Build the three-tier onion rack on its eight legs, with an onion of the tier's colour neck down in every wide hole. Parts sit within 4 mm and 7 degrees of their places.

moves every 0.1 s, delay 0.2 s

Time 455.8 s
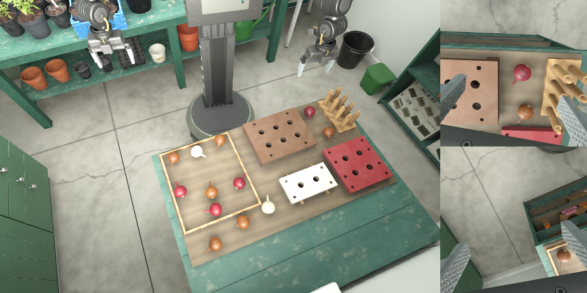C562 R399682439500600500598500519110e371600494 L594703448500600500598500519110e628619497

hold
B500500494
B500500480
R499500501 B500500461
L497499499 B500500447
R496501501 B500500442
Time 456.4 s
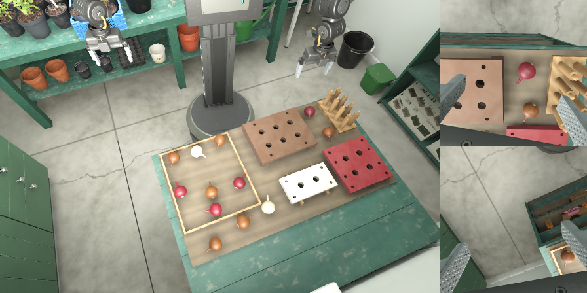C562 R395682443500600500599500515110e370600497 L590704445500600500599500515110e627619494

L497499500 B500500444
B500500454
B500500471
L504501501 B501500489
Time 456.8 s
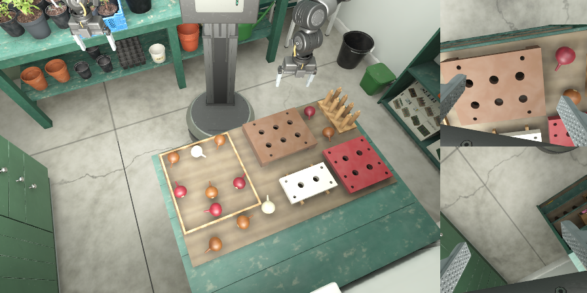C562 R375683462500600500600500498110e361600519 L567703431500600500600500498110e614619473

R504499498 L504501500 B508500503
B520500512
L501501497 B534501517
B544501522
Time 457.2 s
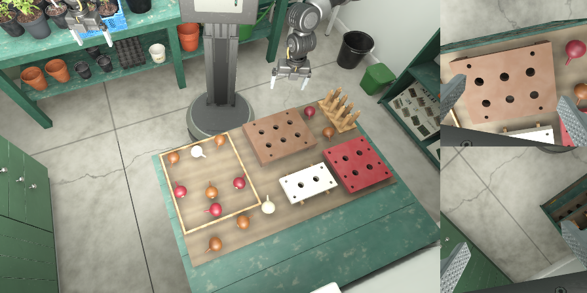C562 R374682464500600499600500495110e359600525 L565703428500600500600500495110e609619466

B553501524
L501502497 B559501527
B562502530
B563502531
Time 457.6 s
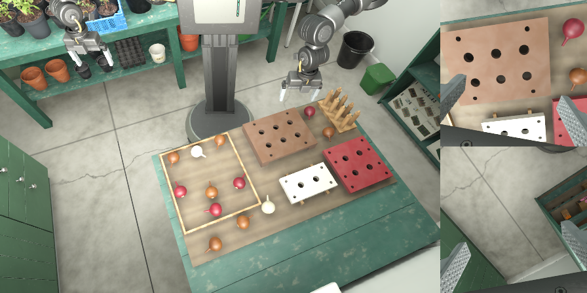C562 R380683434500600500600500502110e361600498 L573703411500600500600500502110e615619455

B561502528
B557501526
B550501523
B540501519
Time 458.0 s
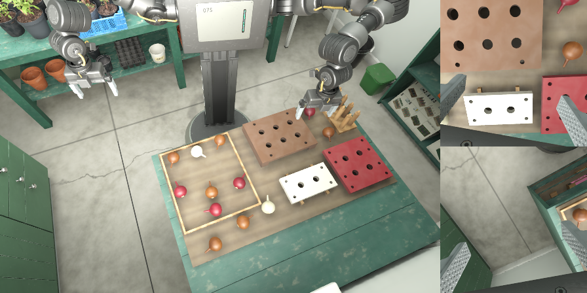C562 R392682397500600500599500511110e367600458 L587704392500600500599500511110e623619439

B529501515
B517500508
L499498504
hold
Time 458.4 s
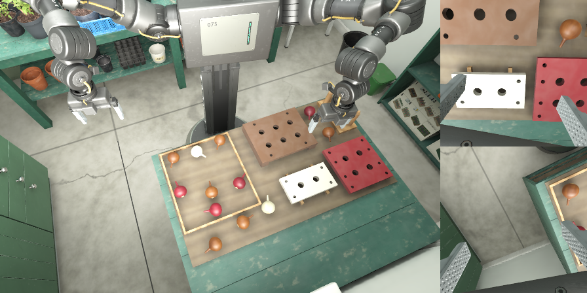C562 R400683375500600501599500516110e373600432 L594704380500600501599500516110e630619429

hold
R499500501 L499499501
hold
hold
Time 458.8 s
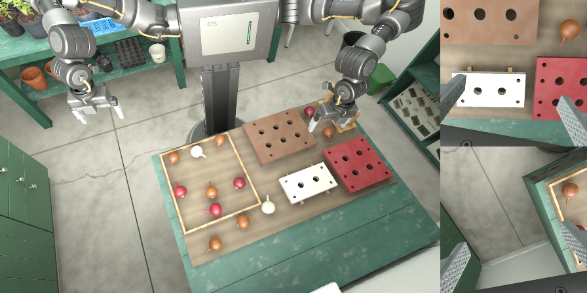C562 R400682376500600500599500516110e373600430 L594703381500600500599500517110e630619428

hold
hold
hold
hold
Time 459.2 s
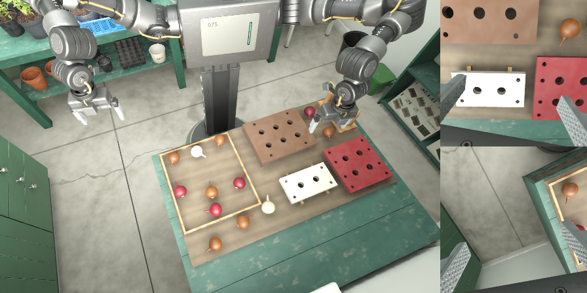C562 R400682375500600500599500517110e373600430 L595704380500600500599500517110e630619428

hold
R501502499 L501502499
R500507500e500507500 L500508500e500508500
R500516501e500516500 L500516501e500516500
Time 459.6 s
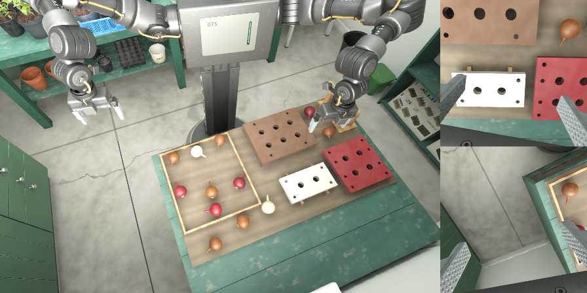C562 R400682375500600500599500516110e373600430 L595703380500600500599500517110e630619428

R500523501e500523500 L500523501e500523500
R500524500e500524500 L500523500e500523500
R500520499e501522501 L500520499e500521500
R500512500e501514501 L500512500e500513501
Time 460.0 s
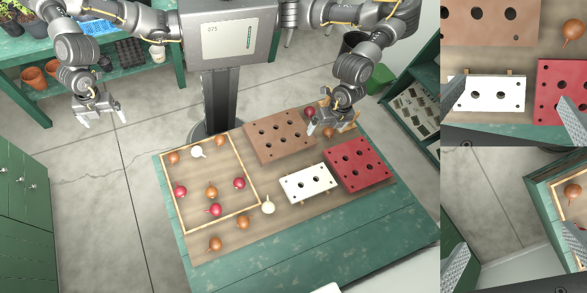C562 R400688375500600500599500516110e373605430 L595709381500600500599500517110e631625428

hold
hold
hold
hold
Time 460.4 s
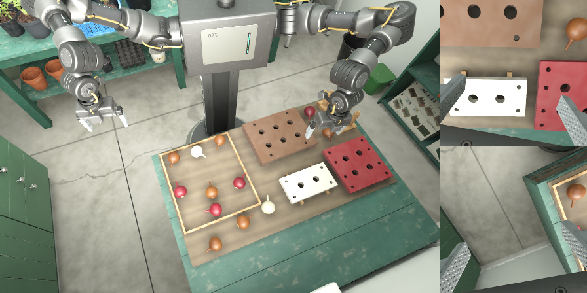C562 R400693375500600500599500517110e373611431 L595714380500600500599500517110e630631428

hold
L500500499499501500460
L500499500497503500460e502495505
L501497500494506500460
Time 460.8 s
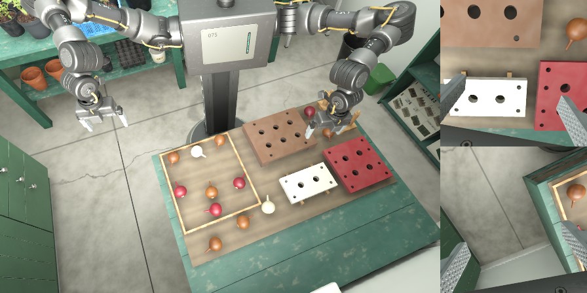C562 R400694375500600500599500516110e373611431 L595715380500600500599500517110e630631428

L502496499492508500460
L501497499489511500500
L502498498487513499500
L502499498485514498500
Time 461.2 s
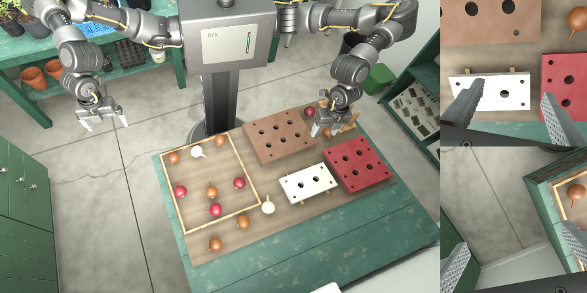C562 R400694375500600500599500516110e373611430 L595714380500600491600501508062e632629431

L502499498485514498500
L501499498485514497500
L501498498485514496500
L502498498485514495500
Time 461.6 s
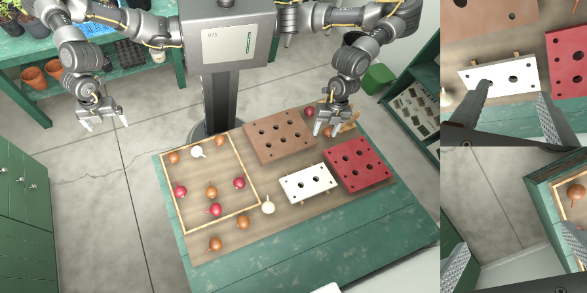C562 R400694375500600500599500516110e373611430 L596713379499596472599498489058e639631438

L502498498485513495500
L502499498485512495500e513509516
L502499499485512494500
L502501499486512493500
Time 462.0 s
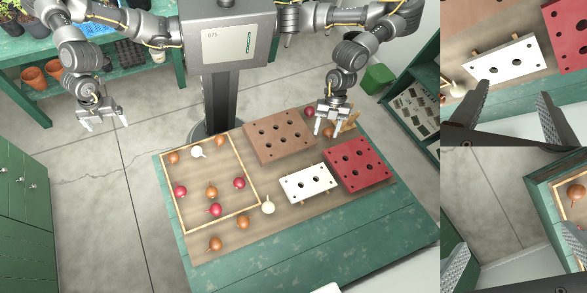C562 R400694375500600500599500516110e373611431 L596712378498588453595487472058e645635444

L501505499486512493500
L501512499487510493500
L502516499489508494500
L502515500492505495500
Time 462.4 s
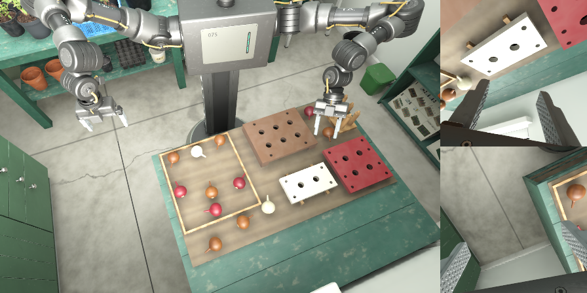C562 R400694375500600500599500516110e373611430 L597713378497578437588472461058e650640450

L501510500495503497500
hold
hold
hold
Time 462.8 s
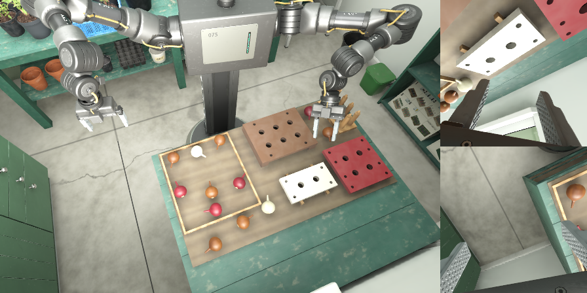C562 R400693375500600500599500516110e373611430 L598719378497571430583463458058e653648452

L500500500
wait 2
R499500500500499500500
R497500501499498499500
R494501502499496499500
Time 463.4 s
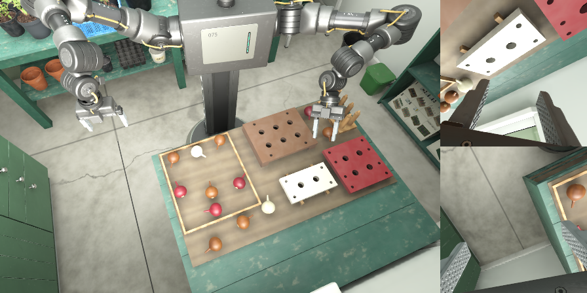C562 R400694375500600500599500517110e373611430 L597719378497571430583463458058e653649452

R492502504499495498500
R491502505498493498500
R490503505498491497500e489506514
R488504506497489497500e488507516
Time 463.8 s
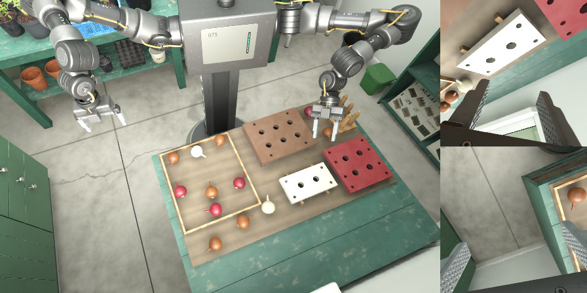C562 R398694376502600499597498522110e371612432 L597719378497571430583463458058e653649452

R487506507497488496500e486510517
R488508508496486496500e483514519
R488510508495483495500e483516519
R490512508495481495500e482519519
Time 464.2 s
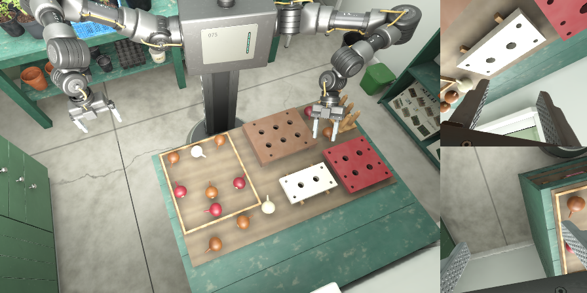C562 R393696378507600495593495537110e366615438 L597719378497571430583463458058e653649452

R492514508494479494500e481523519
R495517508493478494500e481527518
R498520507492475494500e481529517
R502522506490473494500
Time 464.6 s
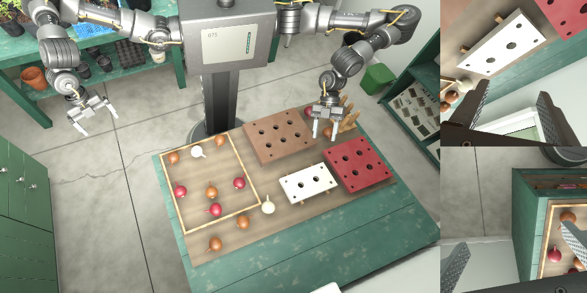C562 R389701382517598491579492561110e359623446 L597719378497571430583463458058e653649452

R507523504489471493500
R513524502487469493500e485538508
R519524500486466494500e487539503
R526524498484464494500e489542498
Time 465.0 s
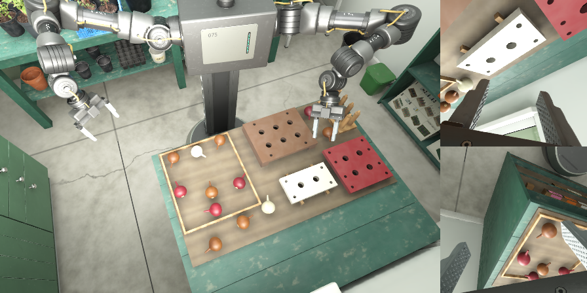C562 R391710384531594486550496586110e351636452 L597719378497571430583463458058e653649452

R532523496482462494500e491543494
R537521494480461494500e494543489
R542519492477459495500e498542483
R548516491475457496500e500539477
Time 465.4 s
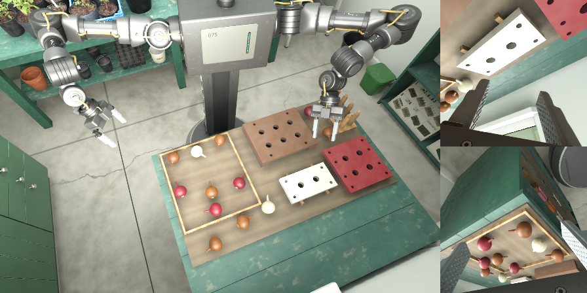C562 R402719383546588485503516599110e347652452 L597719378497571430583463458058e653649452

R552512491473456496500e504535473
R555508493472456497500e508530469 Le500500501
R558505494471455497500e511526464
R558501495469454498500e514518459
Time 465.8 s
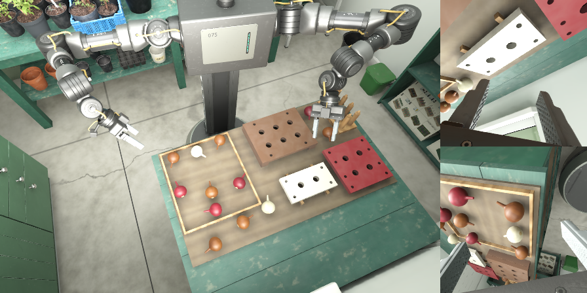C562 R421725379560579487452548574110e347668443 L597719378497571430583463458058e653649452

R559500500468452499500e518513457
R557499504468452500500e521507455
R555498507468451500500e524499454
R551497510468451501500e527492453
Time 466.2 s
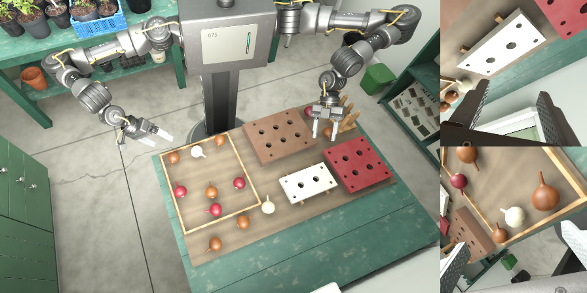C562 R444726378567574496426567506110e353677428 L597719378497571430583463458058e653649452

R546497513467450503500e530484453
R538498515468450504500e532477458
R531498515469450505500e532471460
R523499514471451506500e534467465
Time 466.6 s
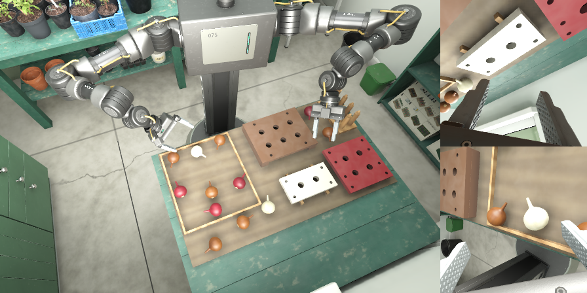C562 R463725383563577508446551433110e363674409 L597719377497571430583463459058e653649452

R516500512473452507500e533461470
R508501509474454508500e532457477
R502500506476456509500e531455482
R496499504478458510500e532455487
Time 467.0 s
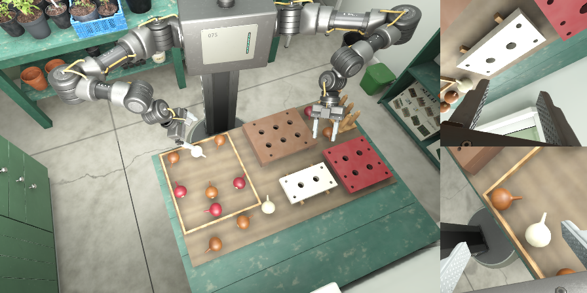C562 R472725387551585514495519402110e377661395 L597719378497571430583463459058e653649452

R491498501480460511500e531455492
R487498498482462512500e530455496
R484496496484465513500e529456500
R482495494486468513500e527459504
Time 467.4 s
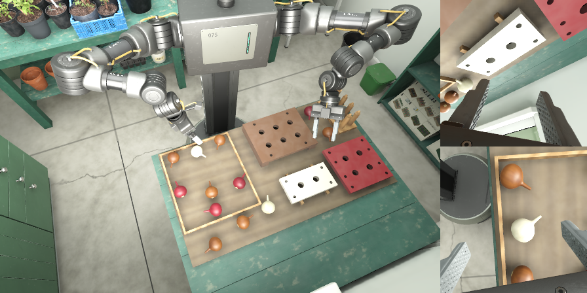C562 R470725389529595509556490418110e389644389 L597719378497571430583463458058e653649452

R480493493488471513500e525461507
R479491492490473513500e523463509
R480490492491477513500e522467510
R480490492493479512500e520470511
